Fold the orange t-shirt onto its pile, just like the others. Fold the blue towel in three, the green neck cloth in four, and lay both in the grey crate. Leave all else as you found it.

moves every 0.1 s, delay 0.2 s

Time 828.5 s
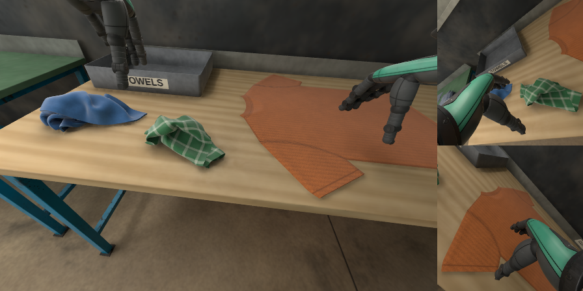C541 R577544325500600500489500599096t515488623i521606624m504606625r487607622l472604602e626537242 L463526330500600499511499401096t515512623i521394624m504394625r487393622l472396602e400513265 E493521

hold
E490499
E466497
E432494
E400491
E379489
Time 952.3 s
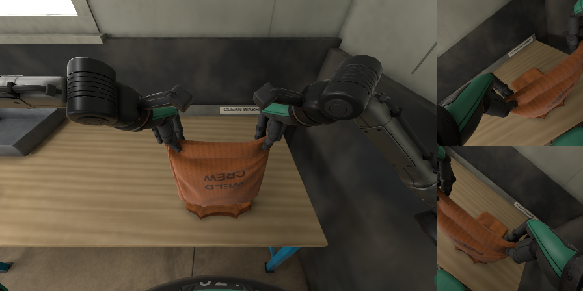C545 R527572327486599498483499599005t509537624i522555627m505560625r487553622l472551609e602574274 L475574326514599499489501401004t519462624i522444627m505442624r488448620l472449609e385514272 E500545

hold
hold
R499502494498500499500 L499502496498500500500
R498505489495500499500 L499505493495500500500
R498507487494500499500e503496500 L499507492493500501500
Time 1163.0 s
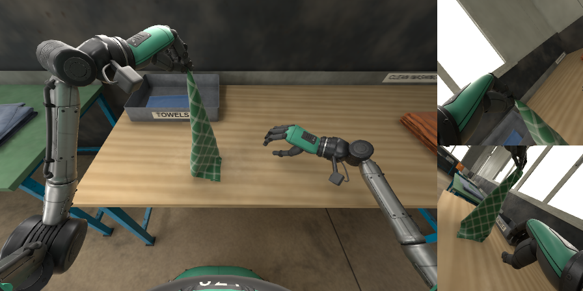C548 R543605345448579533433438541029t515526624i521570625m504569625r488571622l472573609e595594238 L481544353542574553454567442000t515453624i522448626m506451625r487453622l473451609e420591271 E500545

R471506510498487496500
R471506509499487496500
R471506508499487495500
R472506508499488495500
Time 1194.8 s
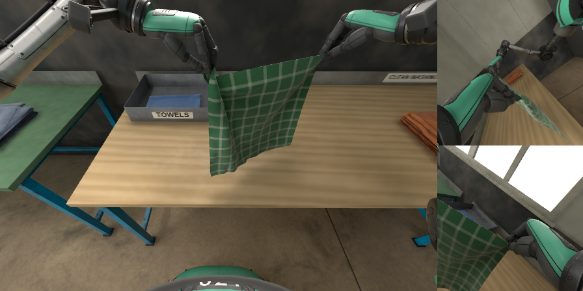C548 R566541362470587538463453580000t513547624i523551626m501551626r487547621l472549610e603573271 L494542339546589496412546508000t514451623i522448626m506451625r487453622l473451609e399543289 E500545

R501499504501493500500 L506499488499513500500
R500500504501493500500 L507500489500512500500
R500500504501494501500 L507500490500511500500
R501500503500494501500 L506500491500511500500
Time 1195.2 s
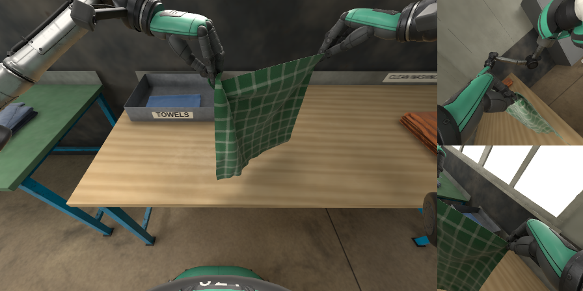C548 R566540363466587536455451574000t512548624i523551626m501551626r487547621l472549610e602572273 L497542334545589487415547525000t514451623i522448626m506451625r487453622l473451609e404543293 E500545

R501500503500494500500 L506499492500510500500
R500500502501495500500 L505499493500509500500
R500500502501496500500 L504500493500507500500
L502500495500504500500
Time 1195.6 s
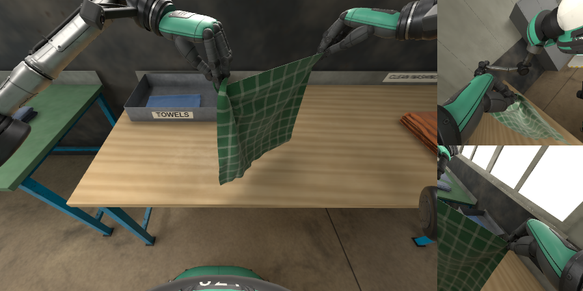C548 R566540365462586534448450569000t512548624i523550626m501551626r487547621l472549610e601571275 L500542330542588479421547539000t514451623i522448626m506450625r487453622l473451609e411544297 E500545

hold
hold
hold
hold
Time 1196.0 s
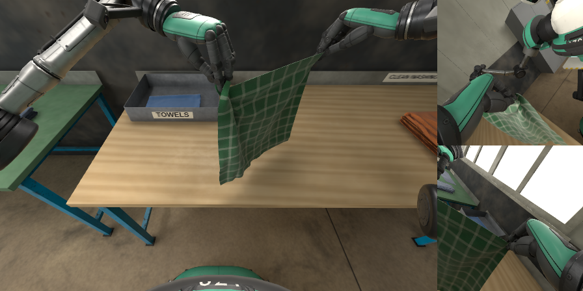C548 R566541365462586533447450568000t512548624i523550626m501551626r487547621l472549610e600571276 L501542329541588478422547542000t514451623i522448626m506450625r487453622l473451609e412544297 E500545

hold
hold
hold
hold
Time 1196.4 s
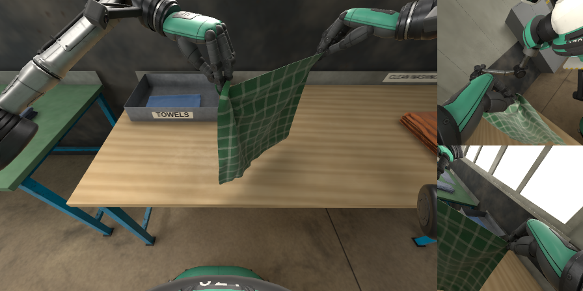C548 R566541365462586534447450568000t512548624i523550626m501551626r487547621l472549610e600571276 L501542329541588478422547542000t514451623i522448626m506450625r487453622l473451609e412544297 E500545

hold
hold
hold
hold
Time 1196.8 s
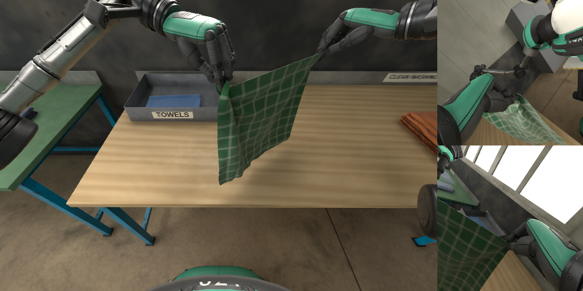C548 R566541365462586534447450568000t512548624i523550626m501551626r487547621l472549610e600571276 L501542329541588478422547542000t514451623i522448626m506450625r487453622l473451609e412544297 E500545

hold
R500504500 L500504500
R500510500 L500509501
R500513500500500501500 L499512502
R500514501 L498513503
R499515502 L498513503500499500500
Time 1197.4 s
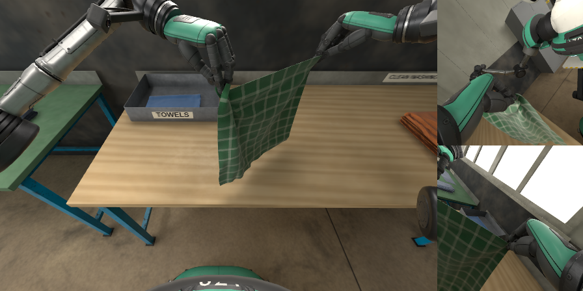C548 R566543365462586534447450568000t512548624i523550626m501551626r487547621l472549610e600572275 L501544329541588478422547542000t514451623i522448626m506450625r487453622l473451609e412545297 E500545

R498515502 L498513504
R498516502 L497514504e497502498
R498516503500500501500 L497514505500499500500
R497516504 L496512507500498501500
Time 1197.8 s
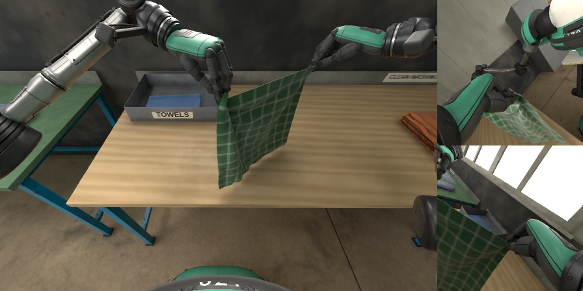C548 R565549366461586534447449568000t512548624i523550626m501551626r487547621l472549610e599575272 L500550331542588478422547541000t514451623i522448626m506450625r487453622l473451609e411547296 E500545

R496515505501500501500 L495512509500497501500
R495515508502500501500 L493512511500497500500
R494514510502500502500 L492512513500497500500
R492513512502500502500 L491512515501496501500
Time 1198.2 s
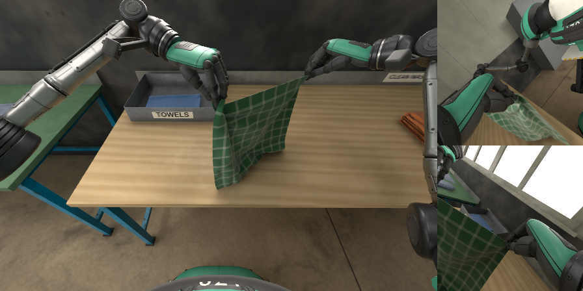C548 R564557368460585534448448568000t512548624i523550626m501551626r487547621l472549610e597579271 L498556334542589479420546538000t514451623i522448626m506450625r487453622l473451609e410549295 E500545

R490514515502500501500 L491511515501496501500
R490513517502500501500 L490511516500496501500
R489513517503500502500 L490512516500496501500
R490514517503500502500 L491514515501496501500
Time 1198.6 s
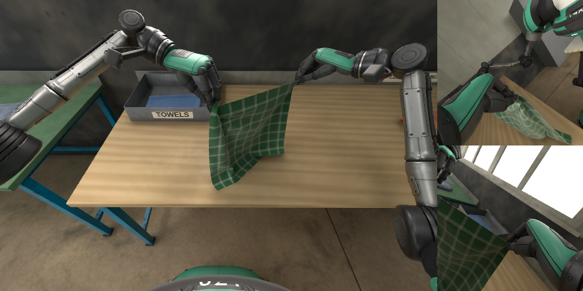C548 R561562374458583536449445566000t512548624i523550626m501551626r487547621l472549610e594581272 L495561340542589482418546535000t514451623i522448626m506450625r487453622l473451609e410550295 E500545

R490514516503500502500 L492514514501496500500
R491514515503500502500 L492514514500496500500
R491516514503500502500 L492514514500495501500
R491516514 L492514513500495501500
